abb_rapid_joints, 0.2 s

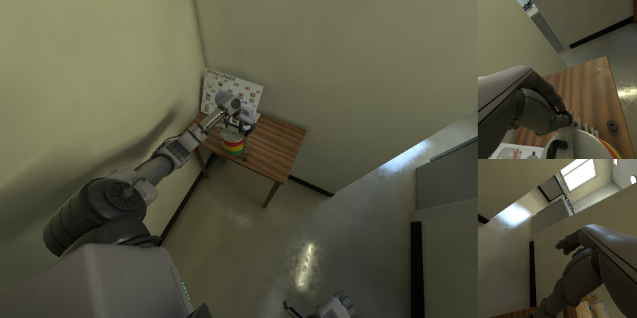R joints -29 12 132 159 53 -170, 362 -267 155, 25 -40 -88, 96 2 27, 96, tips 15 -12 123, 26 105 124, 5 106 125, -16 106 122, -40 102 103. L joints 24 40 77 63 -77 -44, 547 490 210, -1 0 -100, -81 59 1, 5, tips 18 -36 125, 21 -58 125, 5 -55 124, -11 -40 66, -27 -38 59. Torso joints 587. Base. Head 55 60. Camera 198 55 883, 28 41 -87, 82 -57 0
T_ROB_R: MoveAbsJ [-28.6,12.5,131.8,159.4,53.4,-170.1], vmax, fine, tool0;
T_ROB_R: g_MoveTo 96.0;
T_ROB_R: Set_thumb [15.0,-12.1,123.1];
T_ROB_R: Set_index [25.9,105.4,124.4];
T_ROB_R: Set_middle [5.0,106.3,125.3];
T_ROB_R: Set_ring [-16.1,106.2,121.7];
T_ROB_R: Set_little [-39.7,102.0,103.2];
T_ROB_L: MoveAbsJ [24.1,39.8,77.1,62.5,-77.5,-44.0], vmax, fine, tool0;
T_ROB_L: g_MoveTo 5.5;
T_ROB_L: Set_thumb [17.5,-35.9,124.9];
T_ROB_L: Set_index [21.4,-57.7,125.3];
T_ROB_L: Set_middle [5.0,-55.1,124.0];
T_ROB_L: Set_ring [-11.3,-40.3,66.1];
T_ROB_L: Set_little [-27.1,-37.8,59.5];
Set_torso [586.9];
Set_base [0.0,0.0,0.0];
Set_head [55.4,60.1];

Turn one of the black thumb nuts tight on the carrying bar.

T_ROB_R: MoveAbsJ [-28.7,12.6,132.0,159.5,53.6,-170.0], vmax, fine, tool0;
T_ROB_R: Set_thumb [15.0,-12.0,123.1];
T_ROB_L: MoveAbsJ [32.5,38.3,65.6,66.6,-87.7,-65.5], vmax, fine, tool0;
T_ROB_L: g_MoveTo 7.6;
T_ROB_L: Set_thumb [13.5,-37.9,123.9];
T_ROB_L: Set_index [21.7,-58.1,125.7];
T_ROB_L: Set_middle [5.0,-64.1,128.0];
T_ROB_L: Set_ring [-11.4,-40.3,66.2];
T_ROB_L: Set_little [-27.1,-37.8,59.6];
Set_base [0.2,0.1,0.0];
